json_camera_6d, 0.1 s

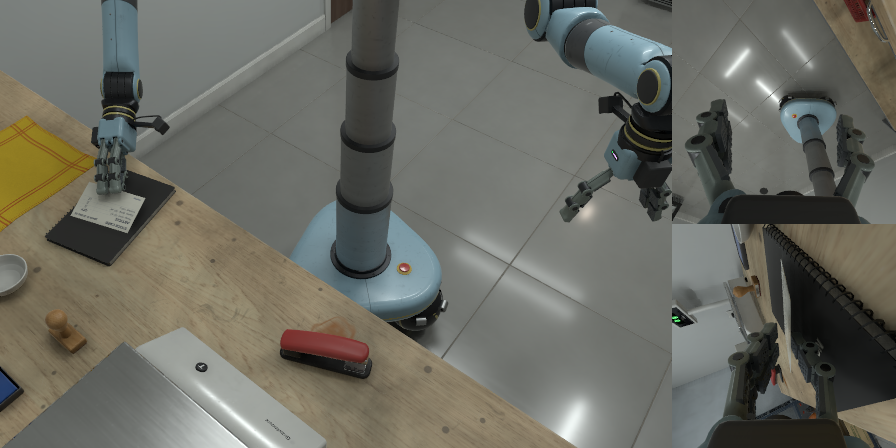R -431 -62 1119, 4 95 -32, 13 32 94, 14. L 398 -14 854, 0 65 76, -99 9 -8, 104. Camera 854, 0 -65 -76
{"right": {"position": [-0.431, -0.062, 1.119], "rotation": [-0.990, 0.081, 0.113, 0.133, 0.317, 0.939], "gripper": 0.014}, "left": {"position": [0.398, -0.014, 0.854], "rotation": [0.122, 0.756, -0.643, -0.993, 0.090, -0.083], "gripper": 0.104}}

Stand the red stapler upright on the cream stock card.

{"right": {"position": [-0.433, -0.062, 1.114], "rotation": [-0.982, 0.092, 0.163, 0.178, 0.195, 0.964], "gripper": 0.024}, "left": {"position": [0.398, -0.014, 0.854], "rotation": [0.122, 0.756, -0.643, -0.993, 0.090, -0.083], "gripper": 0.104}}
